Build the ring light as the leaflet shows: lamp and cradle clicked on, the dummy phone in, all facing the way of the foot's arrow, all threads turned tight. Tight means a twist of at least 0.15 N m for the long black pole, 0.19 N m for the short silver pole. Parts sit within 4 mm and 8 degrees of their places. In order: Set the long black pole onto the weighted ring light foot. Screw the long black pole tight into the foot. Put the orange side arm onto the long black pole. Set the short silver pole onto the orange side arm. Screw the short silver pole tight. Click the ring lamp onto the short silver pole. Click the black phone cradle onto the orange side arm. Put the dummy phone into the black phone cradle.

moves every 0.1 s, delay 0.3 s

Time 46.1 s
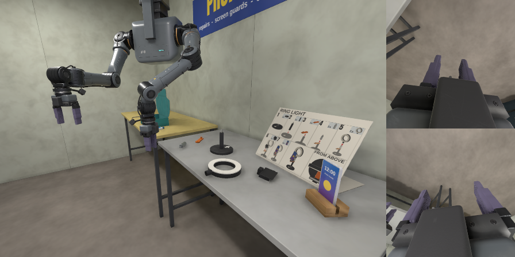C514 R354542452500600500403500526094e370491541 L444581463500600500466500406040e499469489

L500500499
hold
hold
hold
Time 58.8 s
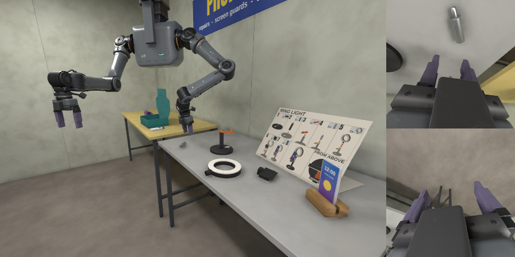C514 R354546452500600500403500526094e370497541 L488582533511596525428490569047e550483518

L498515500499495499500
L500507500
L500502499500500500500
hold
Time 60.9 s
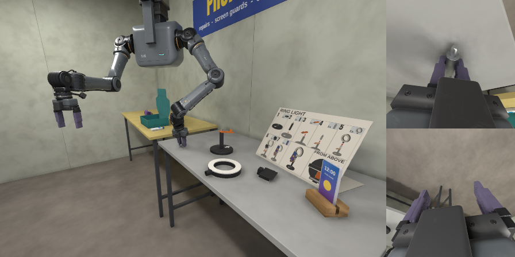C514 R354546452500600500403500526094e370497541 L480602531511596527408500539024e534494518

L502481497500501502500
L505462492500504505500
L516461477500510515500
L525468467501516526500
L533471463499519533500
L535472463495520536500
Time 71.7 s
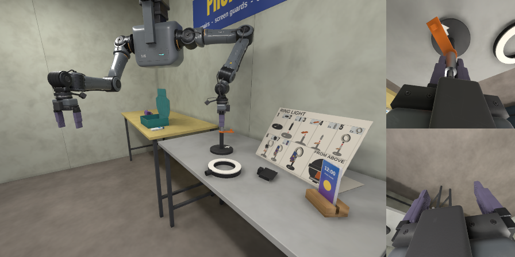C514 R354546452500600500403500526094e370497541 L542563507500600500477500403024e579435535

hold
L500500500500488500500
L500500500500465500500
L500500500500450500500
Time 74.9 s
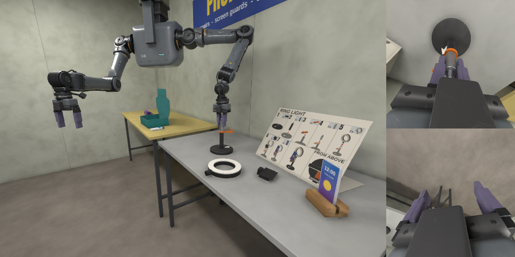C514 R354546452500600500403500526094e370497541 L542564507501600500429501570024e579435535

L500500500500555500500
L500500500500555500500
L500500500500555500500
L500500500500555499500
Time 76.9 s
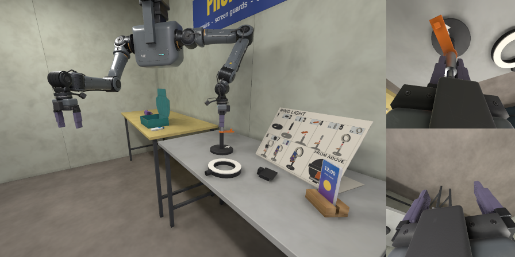C514 R354546452500600500403500526094e370497541 L542564507500600500480500402024e579435535

L501500500500500499509
hold
hold
hold
hold
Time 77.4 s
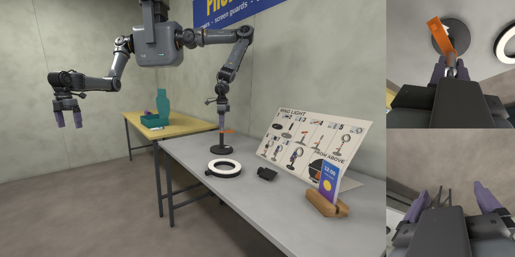C514 R354546452500600500403500526094e370497541 L542564507500600500476500403025e579435535

L499500499500496500500
L499500500500476500500
L500500500499456500500
L500500500499447500500
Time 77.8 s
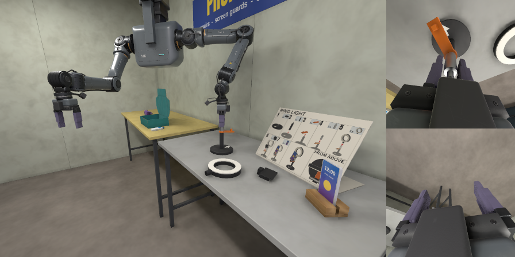C514 R354546452500600500403500526094e370497541 L542564507501600500477500403033e579435535

L500500500500445500500
L500500500500445500500
L500500500500445500500
L500500500499445500500
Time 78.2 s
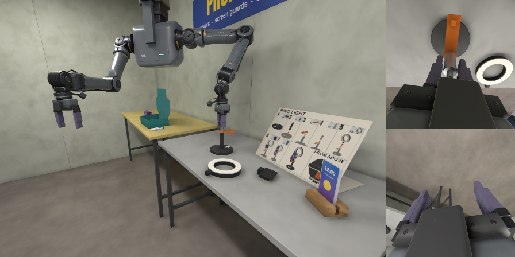C514 R354546452500600500403500526094e370497541 L542564507501600500542500409033e579435535

L500500500499445500500
L500500501500445500500
L500500500500445500500
L500500500500445500500
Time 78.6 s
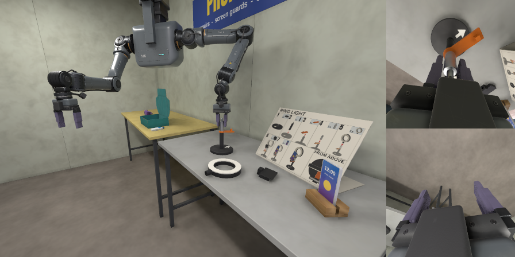C514 R354546452500600500403500526094e370497541 L542564507501600500596499472033e579435535

L500500500500445500500
L500500500499445500500
L500500500499445500500
L500500500500445500500
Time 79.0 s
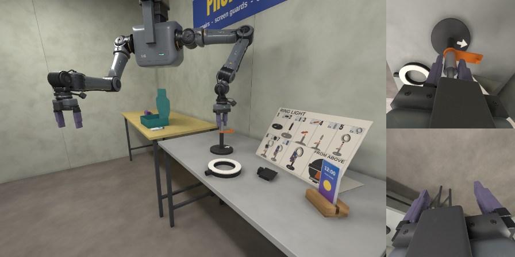C514 R354546452500600500403500526094e370497541 L542564507500600500584499554033e579435535

L500500500500445500500
L500500500500445500500
L500500500500445500500
L500500500500445500500
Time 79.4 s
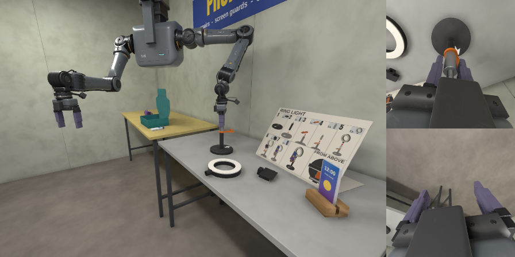C514 R354546452500600500403500526094e370497541 L542564507501600500515500599033e579435535

L500500500499449500467
L500500500500468500500
hold
hold
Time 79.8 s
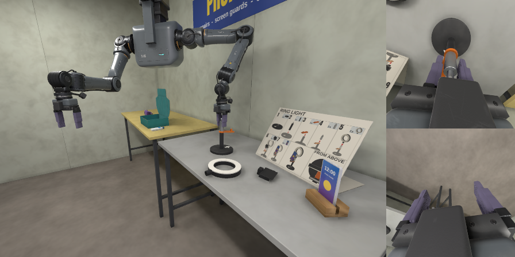C514 R354546452500600500403500526094e370497541 L542564507501600500436500577033e579435535

hold
hold
L500500500499504500500
L500500500500523500500
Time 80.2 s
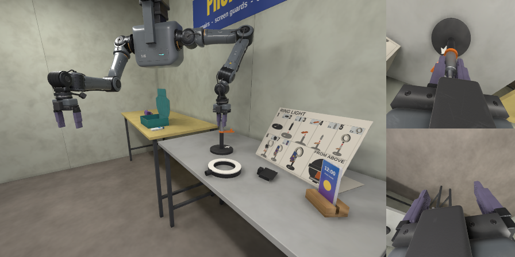C514 R354546452500600500403500526094e370497541 L542564507501600500423500564024e579435535

L500500500500544500500
L500500500500554500500
L500500500500555500500
L500500500500555500500
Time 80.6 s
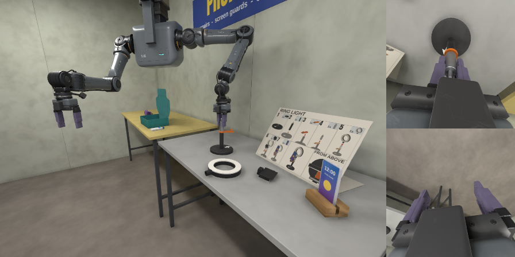C514 R354546452500600500403500526094e370497541 L542564507501600500442500581024e579435535

L500500500500555500500
L500500500500555500500
L500500500501555500500
L500500500501555500500
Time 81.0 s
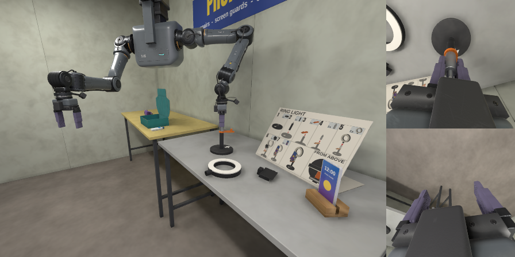C514 R354546452500600500403500526094e370497541 L542564507500600500522500597024e579435535

L500500500500555500500
L500500500500555500500
L500500500500555499500
L500500500500555499500
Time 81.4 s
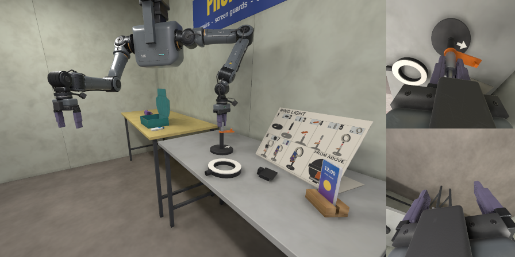C514 R354546452500600500403500526094e370497541 L542564507500600500588500547024e579435535

L501500500501555500500
L501500500501555499500
L500500500500555499500
L501500500500555499500
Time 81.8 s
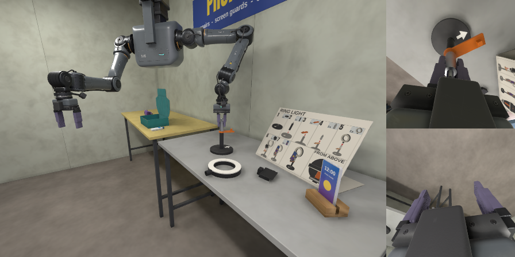C514 R354546452500600500403500526094e370497541 L542564507500600500594500465024e579435535

L501500500500555499500
L501500500500555499500
L500500500500551499500
L500500500500532499500
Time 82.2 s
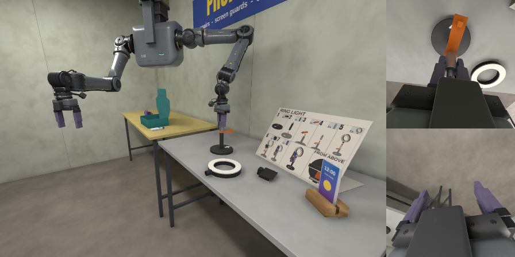C514 R354546452500600500403500526094e370497541 L542564507500600500536500407024e579435535

hold
hold
hold
L501500500500500500510
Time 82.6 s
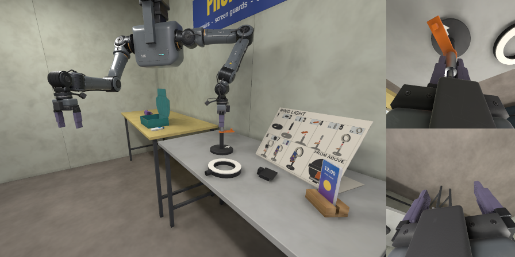C514 R354546452500600500403500526094e370497541 L542564507500600500477500403024e579435535

L501500500500500500509
hold
hold
hold
hold
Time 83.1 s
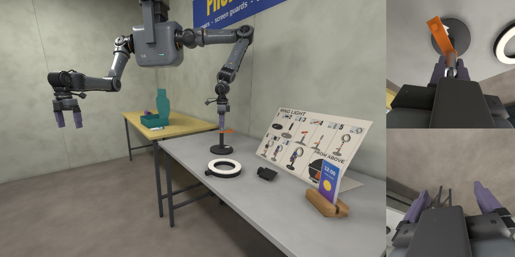C514 R354546452500600500403500526094e370497541 L542564507500600500477500403024e579435535

L499500500500488500500
L499500500500465500500
L500499499500450500500
L500499499500445500500
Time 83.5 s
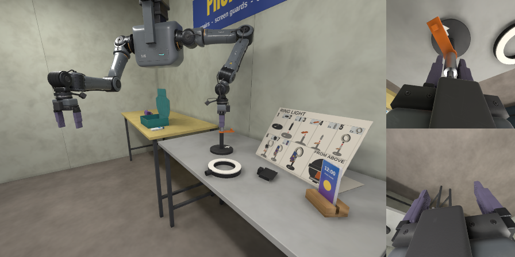C514 R354546452500600500403500526094e370497541 L542564507500600500477500403033e579435535

L500500500500445500500
L500501500500445500500
L500500500500445499500
L500500500500445499500
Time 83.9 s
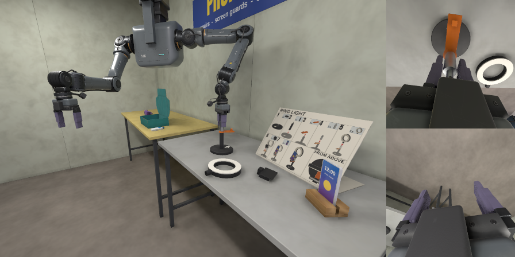C514 R354546452500600500403500526094e370497541 L542564507500600500543500410033e579435535

L500500500499445500500
L500500501499445500500
L500500500500445500500
L500500500500445500500
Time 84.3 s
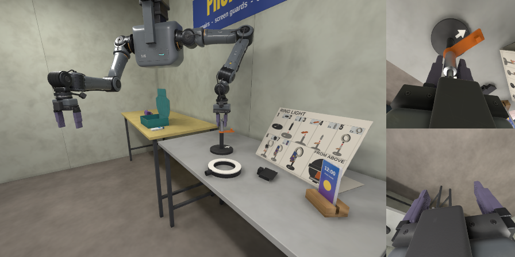C514 R354546452500600500403500526094e370497541 L542564507501600500596500472033e579435535

L500500500500445500500
L500500500500445500500
L500500500499445500500
L500500500499445500500
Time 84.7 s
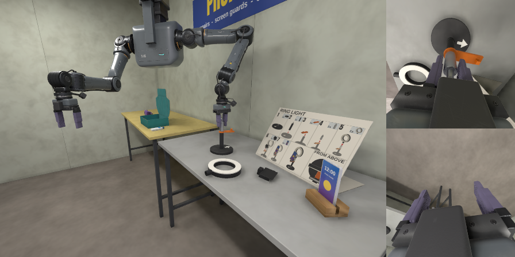C514 R354546452500600500403500526094e370497541 L542564507500600500584500554033e579435535

L500500500500445500500
L500500500500445500500
L500500500500445500500
L500500500500445500500
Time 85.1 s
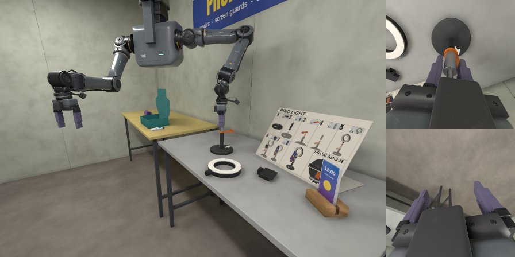C514 R354546452500600500403500526094e370497541 L542564507500600499515500599033e579435535

L500500499500457500467
L500500500500480500500
hold
hold
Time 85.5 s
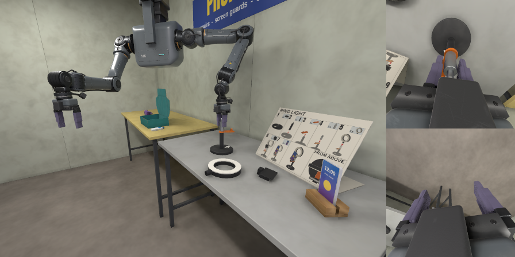C514 R354546452500600500403500526094e370497541 L542564507501600500436501576033e579435535

hold
hold
hold
hold
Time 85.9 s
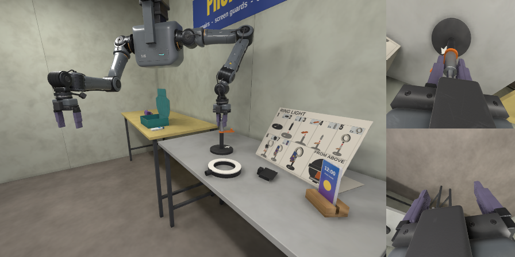C514 R354546452500600500403500526094e370497541 L542564507501600500423500564025e579435535

L500500500500513500500
L500500500500535500500
L500500500500550500500
L500500500500554500500
L500500500500555500500
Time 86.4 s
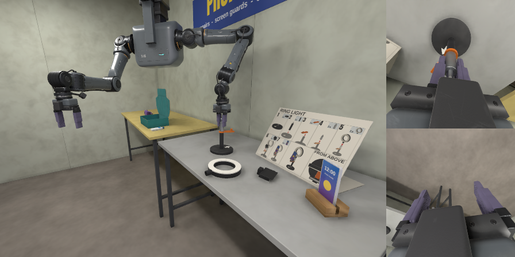C514 R354546452500600500403500526094e370497541 L542564507501600500429500570024e579435535

L500500500501555500500
L500500500501555500500
L500500500500555500500
L500500500500556500500
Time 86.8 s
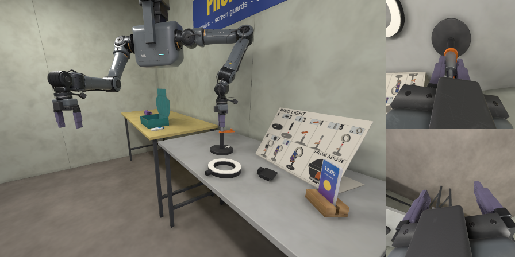C514 R354546452500600500403500526094e370497541 L542564507500600500501500600024e579435535

L500500500501555500500
L500500500501555500500
L500500500500555500500
L500500500500555499500
